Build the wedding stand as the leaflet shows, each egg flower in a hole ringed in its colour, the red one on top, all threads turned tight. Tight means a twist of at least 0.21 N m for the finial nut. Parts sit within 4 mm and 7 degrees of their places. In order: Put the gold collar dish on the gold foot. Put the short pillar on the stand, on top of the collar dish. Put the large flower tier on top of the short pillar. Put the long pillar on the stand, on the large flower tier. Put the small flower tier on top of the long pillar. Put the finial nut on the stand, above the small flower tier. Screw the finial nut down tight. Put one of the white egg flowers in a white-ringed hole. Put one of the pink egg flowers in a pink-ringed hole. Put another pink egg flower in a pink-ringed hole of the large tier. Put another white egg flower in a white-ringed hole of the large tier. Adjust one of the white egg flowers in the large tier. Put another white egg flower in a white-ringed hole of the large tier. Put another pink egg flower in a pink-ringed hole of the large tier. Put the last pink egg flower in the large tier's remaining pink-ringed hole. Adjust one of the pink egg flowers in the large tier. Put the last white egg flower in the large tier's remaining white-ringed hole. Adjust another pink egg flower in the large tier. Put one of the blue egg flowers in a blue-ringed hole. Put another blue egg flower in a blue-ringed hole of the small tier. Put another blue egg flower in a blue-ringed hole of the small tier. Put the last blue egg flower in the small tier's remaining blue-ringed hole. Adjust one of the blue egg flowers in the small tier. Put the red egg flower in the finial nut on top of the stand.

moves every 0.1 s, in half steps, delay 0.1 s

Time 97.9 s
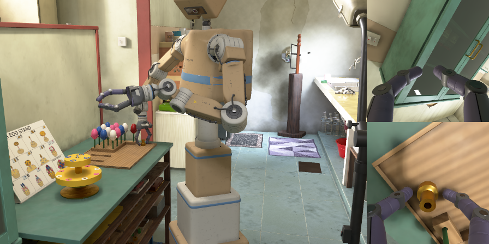C514 R435669819500600500427500431043t500470646i500530646e464554797 L429558567406514468535552422016t500516646i500484647e544573568

R503496499
hold
hold
R501496498
hold
R501496496501498498500
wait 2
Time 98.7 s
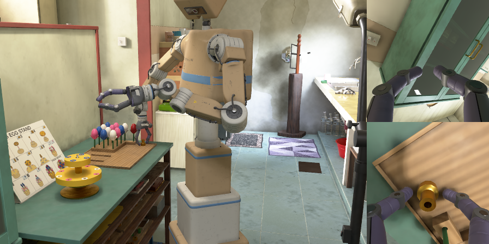C514 R434669819501600500428500431043t500470646i500530646e463554796 L429558567406514468535552422016t500516646i500484647e544573568

hold
Rt500512500i500489500
hold
Rt500512500i500488500
Rt500500499i500499499
Rt500503498i500494497
Rt500507496i500487495
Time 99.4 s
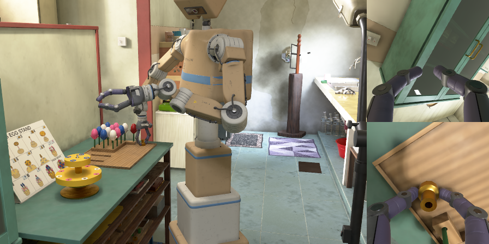C514 R434669819501600500428500431027t500478646i500522646e463554796 L429558567406514468535552422016t500516646i500484647e544573568

Rt500509496i500486495
Rt500511497i500485496
R502486501499498502500
R502466501499494502500
R503450499500482500500i500485495
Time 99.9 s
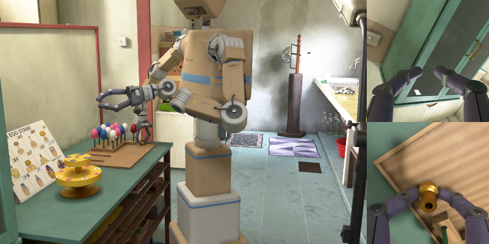C514 R434666819500600500429500429025t500480646i500521646e464550799 L429558567406514468535552422016t500516646i500484647e544573568

R503442499500464500500
R503438497497450501500
R501434496497444501500
R499432496497442501500
R500434494498442499500
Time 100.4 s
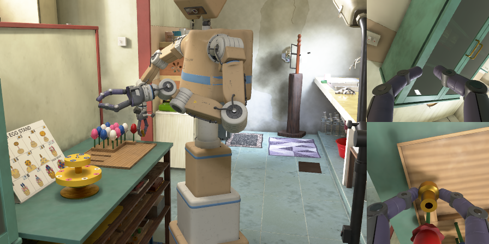C514 R434650818499600499467499406025t500480646i500521646e467534809 L429558567406514467535552422016t500516646i500484647e544573568

R498434493498442499500
R494434492498442499500
R495432490498442499500
R497434490498442499500
R497432490497442501500
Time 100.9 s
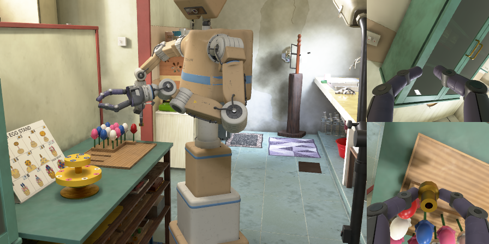C514 R433632817500600498521498402025t500480646i500521646e472524814 L429558567406514467535552422016t500516646i500484647e544573568

R496434488497444501500
R495436490498442499500
R495440490498440499500
R494450487498440499500 L503498499
R493464485498440499500
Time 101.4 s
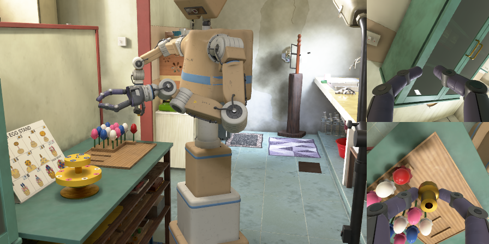C514 R431617814501600496569497428025t500480646i500521646e476519816 L429558567406514467535552422016t500516646i500484647e544573568

R493478485498442499500
R495488490500442500500
R498494493499444502500
R500496494499442502500
R500498494499442502500
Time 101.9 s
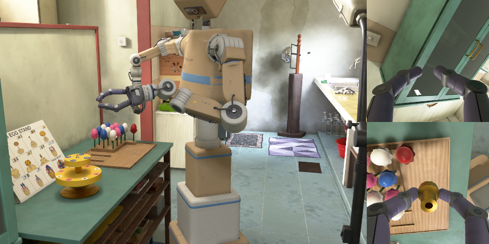C514 R429615811503600496597497475025t500480646i500521646e475519816 L429558567406514468535552422016t500516646i500484647e544573568

R500500494501442503500
R498500493501442503500
R498500493499442502500
R500500494499442502500
R500502494501442503500
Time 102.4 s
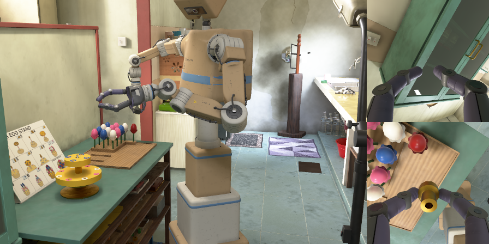C514 R428616810503600498596498529025t500480646i500521646e473520815 L429558567406514468535552422016t500516646i500484647e544573568

R498502493501442503500
R498502493501442503500
R498504493499442502500
R500506494499442502500
R500506494501442503500
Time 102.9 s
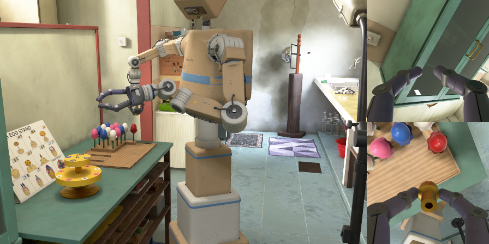C514 R427618809502600499566500575025t500480646i500521646e472521814 L429558567406514468535552422016t500516646i500484647e544573568

R498506493501444503500
R498506493499446502500
R500504494499454502500
R501502496501466503500e492496497 Le498500499
R501500496501478503500
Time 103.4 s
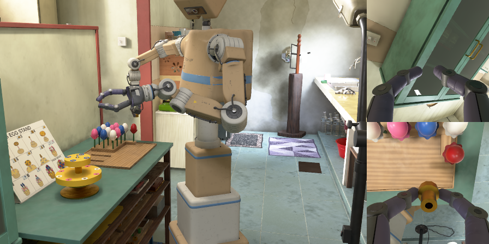C514 R426620808500600500527500596025t500480646i500521646e471521814 L429558567406514468535552422016t500516646i500484647e544573568

R501498498499488502500
R504498499
hold
R503496499500500500500
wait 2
B501502503
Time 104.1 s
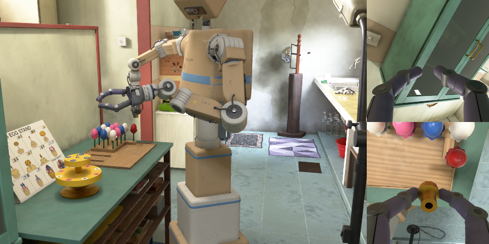C514 R426621807500600499522501598025t500480646i500521646e471521814 L429558567406514468535552422016t500516646i500484647e544573568

B503507511
B506515523
B510522534
B513530546
B515537556
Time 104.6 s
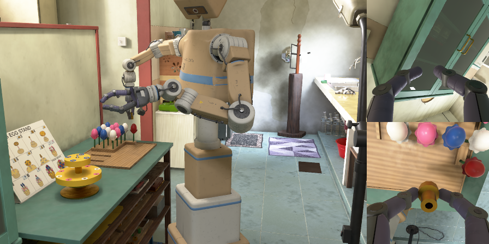C514 R415621790500600499514501599025t500480646i500521646e457521797 L438558551409514460541552425016t500516646i500484647e555572559

B517542564
B518546570
B519548573
B520551577
B519551576
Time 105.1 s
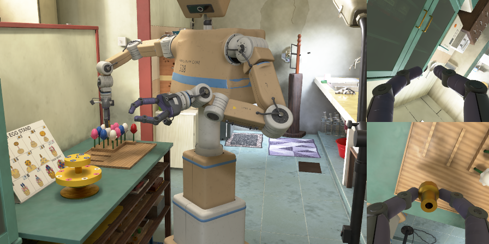C514 R391621732500600499488501599025t500480646i500521646e429521747 L474559506423514438559552438016t500516646i500484647e587572544

B519550575
B518547572
B517543566
B515538557
B513532548
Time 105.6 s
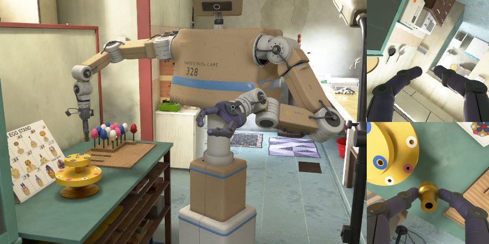C514 R383620666500600500462500593025t500480646i500521646e416521694 L522559470441514420573552456016t500516646i500484647e620572537

B510525538
B507516526
B504509514
hold
hold
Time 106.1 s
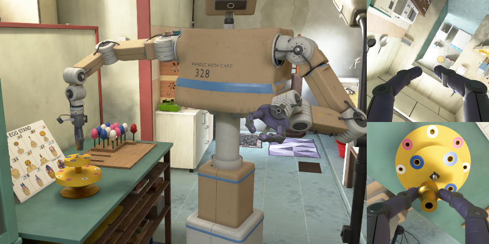C514 R385620641500600500453500588025t500480646i500521646e415521675 L544559460450514414577552463016t500516646i500484647e631573537

hold
hold
hold
hold
hold
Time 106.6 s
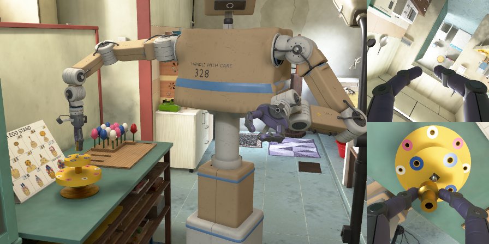C514 R385621641500600500453500588025t500480646i500521646e415521675 L543558461450514414577552463016t500516646i500484647e630573537

hold
R496504505502500501500
R489512507
R487514506502500501500
R490512505502500501500
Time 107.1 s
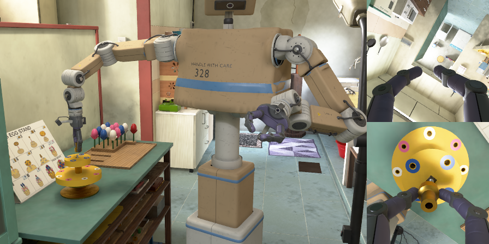C514 R382623642500600501453499588025t500480646i500521646e414522673 L543558461450514414577552463016t500516646i500484647e630573537

R496512505t500509497i500484494
R501512503
R504512501
R504510501
R503506499
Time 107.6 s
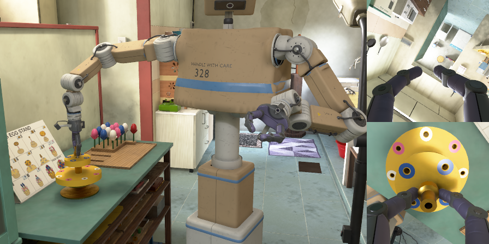C514 R381628643500600501453499588025t500480646i500521646e413524671 L543558461450514414577552463016t500516646i500484647e630573537

R502504501
R504502501
hold
hold
R502496501502544501500t500517493i500473488
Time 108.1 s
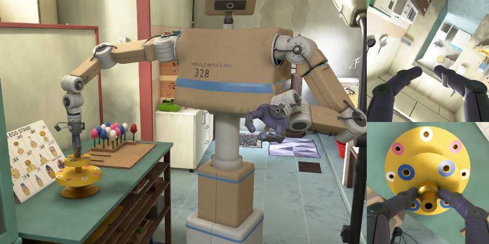C514 R381629643500600501453499588024t500480646i500521646e413524671 L543558461450514414577552463016t500516646i500484647e630573537

R502496501502588501500t500528486i500460476
R502498501500604500500t500531483i500456472
R504496501500606500500t500531483i500455471
R504496501500604500500t500531484i500455472
R504496501500606500500
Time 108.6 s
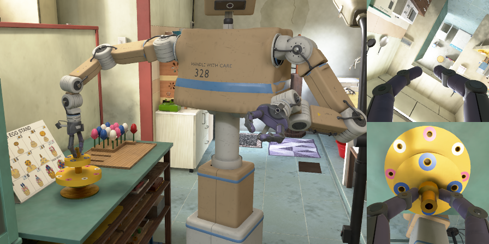C514 R381629643502600501541498591023t500481645i500520645e413525670 L543558461450514414577552463016t500516646i500484647e630573537

R504496501502604501500
R504496501502606501500
R504496501500604500500
R504496499500604500500
R504496499500606500500
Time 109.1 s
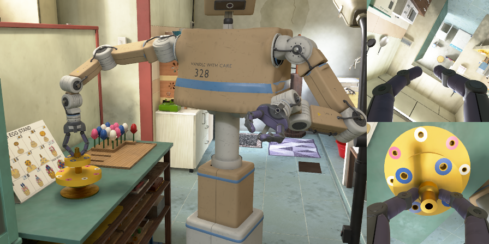C514 R381629643502600500599498516022t500481645i500520645e413526671 L543558461450514414577552463016t500516646i500484647e631572537

R504496499500606500500
R504496499500604500500
R504496499500604500500
R504496499500606500500
R504496499500604500500e500496500
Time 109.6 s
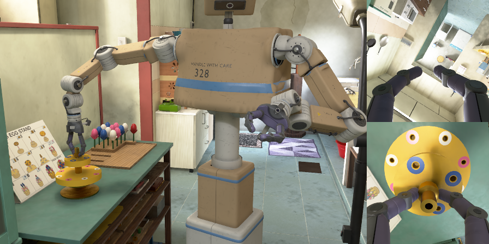C514 R381629643501600499568499427022t500481645i500520645e414526673 L543558461450514414577552463016t500516646i500484647e631572537

R505496498500606500500
R503496497499606502500
R503496499499604502500
R503496499498606499500
R503496499498606499500
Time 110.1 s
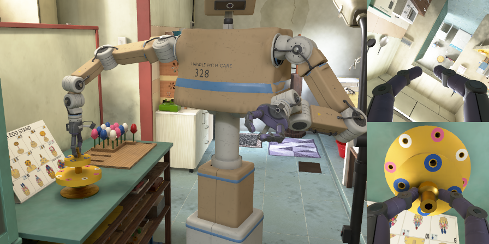C514 R381629643499600499476499403022t500481645i500520645e414526673 L543558461450514414577552463016t500516646i500484647e631573537

R503496499499604502500
R503496499499606502500
R503496499500608500500
R501496498500608500500
R503496499499606502500
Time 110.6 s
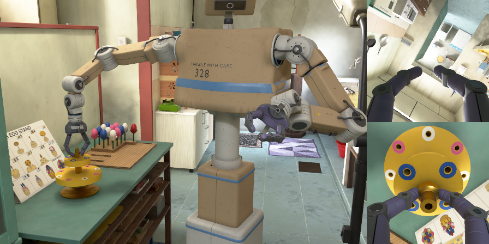C514 R382629643499600501406499467022t500481645i500520645e414527673 L543558461450514414577552463016t500516646i500484647e630573537

R503496499499604502500
R502496501499598502500
R502496501500562500500
R502496501500522500500
hold
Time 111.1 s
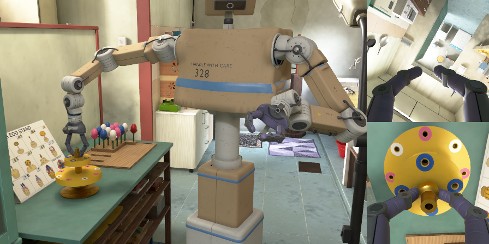C514 R382629643499600501405499533022t500481645i500520645e414528673 L543558461450514414577552463016t500516646i500484647e630573537

hold
R501494503t500524489i500464481
Rt500509497i500487496
R501492503t500499500i500501500
R503494503500492500500t500497500i500503500
R503494503500454500500t500496500i500505500
R504494501500414500500t500494500i500506500e497490497
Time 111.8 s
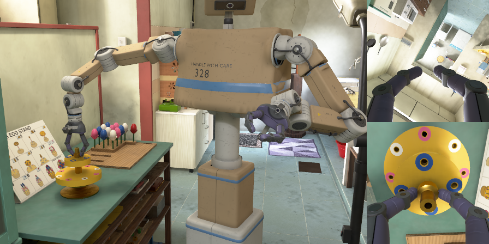C514 R381629643499600501404499526029t500477646i500523646e414528673 L543558461450514414577552463016t500516646i500484647e630573537

R504496501500394500500t500494500
R502496501500390500500t500496500
R504498501500390500500t500499500
R504498501498392499500
R504496501500390500500
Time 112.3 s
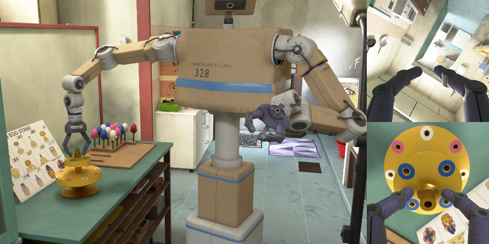C514 R381629643499600500425499434040t500471646i500528646e414526674 L543558461450514414577552463016t500516646i500484647e630572537

R502496501500392500500
R502496501500390500500
R503496499500390500500
R504496501500390500500
R504498501500392500500
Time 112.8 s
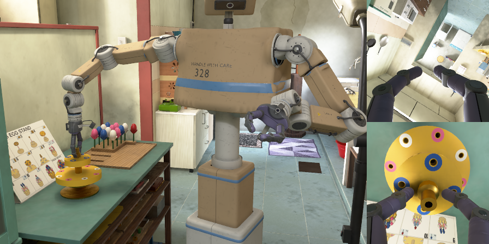C514 R381629643500600498517498402040t500471646i500528646e414526673 L543558461450514414577552463016t500516646i500484647e630572537

R502496501499390502500
R502496501499390502500
R502496501500388500500
R504498501500388500500
R504498499500390500500
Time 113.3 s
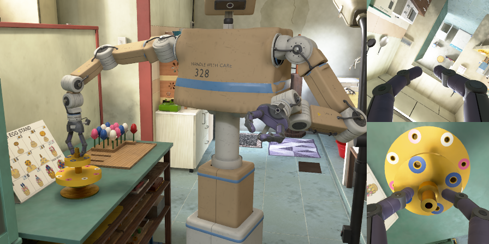C514 R381629643502600499594498465040t500471646i500528646e414526672 L543558461450514414577552463016t500516646i500484647e630572537

R503496499500390500500
R502496501500392500500
R504496501499390502500e496496494
R504496501499392502500
R502496501500392500500
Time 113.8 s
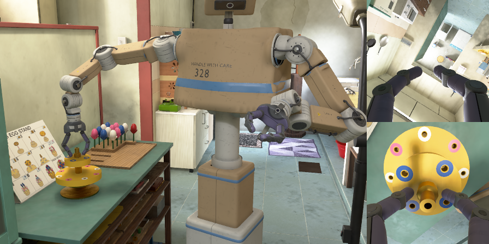C514 R381629643502600500578498562040t500471646i500528646e413525671 L543559461450514414577552463016t500516646i500484647e630573537

R502496501500390500500
R504496501499392502500
R504496501499390502500
R504496499500390500500
R503498499500392500500
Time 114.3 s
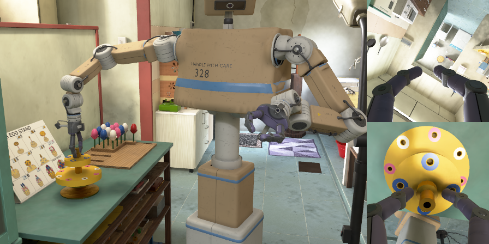C514 R381629643501600502488499599040t500471646i500528646e413525671 L543558461450514414577552463016t500516646i500484647e630573537

R502498501500396500500
R502496501500436500500
hold
R504496501499496502500
hold
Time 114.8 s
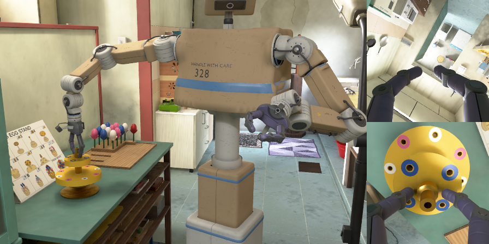C514 R381629643500600502434499575040t500471646i500528646e413525671 L543558461450514414577552463016t500516646i500484647e630573537

hold
hold
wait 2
R504496499
hold
hold
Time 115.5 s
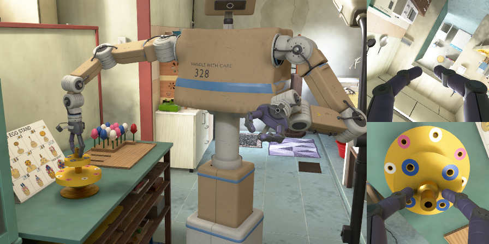C514 R382629643499600502434498575040t500471646i500528646e413525672 L543558461450514414577552463016t500516646i500484647e630573537

hold
R504498501500504500500t500511500i500489500
R502498501500508500500
R502496501500508500500t500511500i500489500
R502496501500508500500t500507497i500488496
Rt500520491i500471486
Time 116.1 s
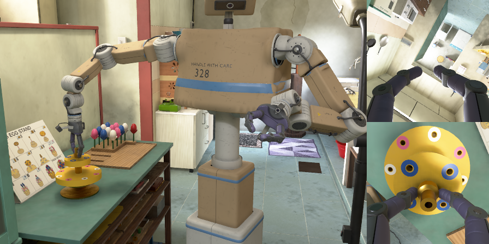C514 R382629643500600502438499578026t500479647i500522647e413525671 L543558461450514414577552463016t500516646i500484647e630573537

R502496501500508500500t500530483i500457473
R502496501500546500500t500531483i500457473e496498492
R502494501500586500500t500533482i500455472
R502494501500604500500
R501494503500606500500
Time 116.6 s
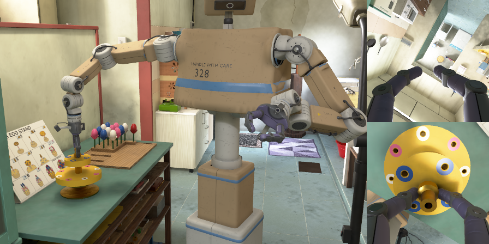C514 R382629643501600502478499598022t500481645i500520646e413525670 L543558461450514414577552463016t500516646i500484647e630573537

R501494503502608501500
R503494503502610501500
R503494503499608502500
R503494503499608502500
R503494503500610500500
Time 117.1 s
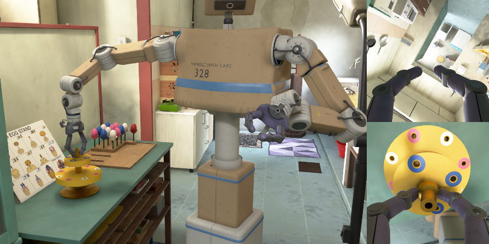C514 R381629643502600500571499570022t500481645i500520646e413526671 L543558461450514414577552463016t500516646i500484647e631573537

R503494503500608500500
R503494503500610500500
R503494503500610500500
R504494501500610500500
R506494502500610500500
